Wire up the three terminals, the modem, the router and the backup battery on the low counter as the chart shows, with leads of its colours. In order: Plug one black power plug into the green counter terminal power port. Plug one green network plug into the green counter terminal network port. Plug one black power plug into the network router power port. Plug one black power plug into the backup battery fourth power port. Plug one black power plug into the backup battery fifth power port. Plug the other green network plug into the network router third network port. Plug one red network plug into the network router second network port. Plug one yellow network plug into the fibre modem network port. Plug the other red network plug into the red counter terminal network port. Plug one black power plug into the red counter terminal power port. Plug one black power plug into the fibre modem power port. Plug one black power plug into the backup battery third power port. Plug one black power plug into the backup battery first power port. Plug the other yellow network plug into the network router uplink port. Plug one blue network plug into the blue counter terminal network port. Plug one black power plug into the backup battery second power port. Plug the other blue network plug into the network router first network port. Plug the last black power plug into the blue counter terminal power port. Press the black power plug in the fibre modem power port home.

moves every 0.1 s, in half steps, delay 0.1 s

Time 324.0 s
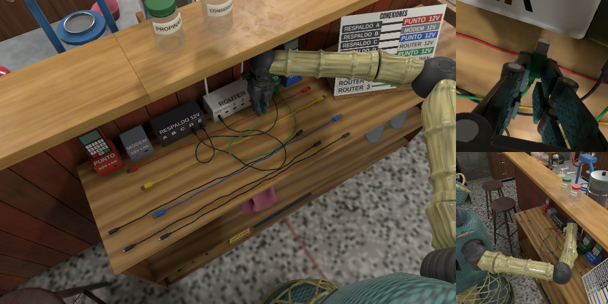C561 R520727422500600500586500550014e638662395

R492500514500500500500
R492498514
R489498516
R489498516
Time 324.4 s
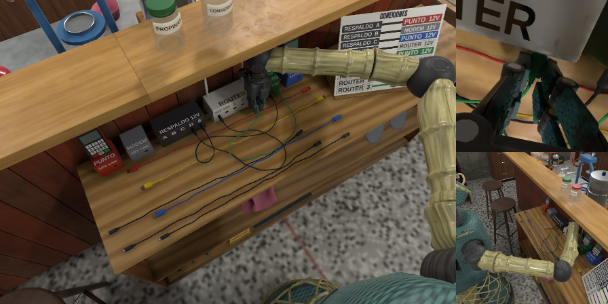C561 R518727425500600499586501550014e635662395

R491498516
hold
hold
hold
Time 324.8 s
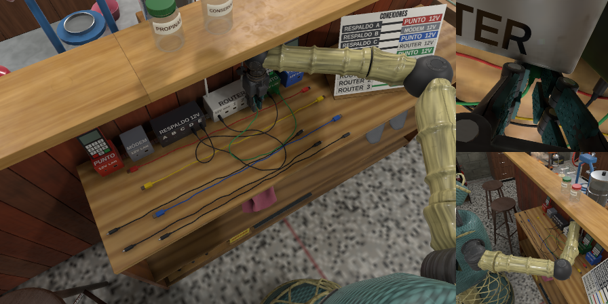C561 R517727427500600498586501550014e633662395

R498498501
R501498496e506506500
hold
R501498496
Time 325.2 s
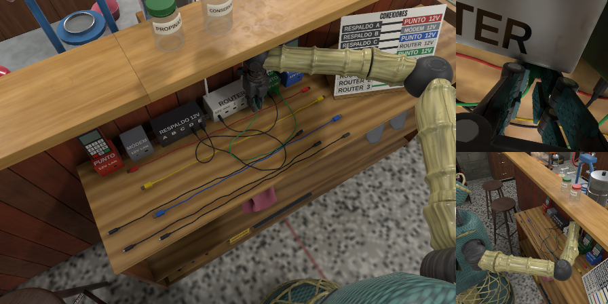C561 R517728427500600500587500550014e633662395

hold
hold
R499498498500500500510
R499498498500500500509
hold
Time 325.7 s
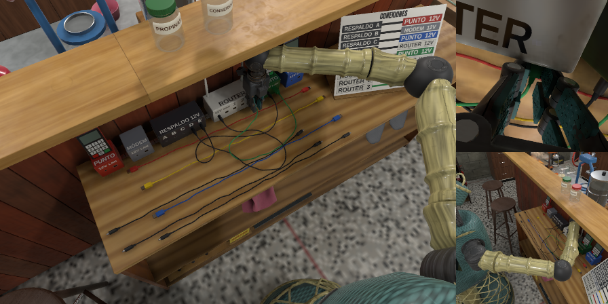C561 R517727427500600500587501550020e633662395

R501496498
R504484495
R512470487500502500500
R533474466500512500500
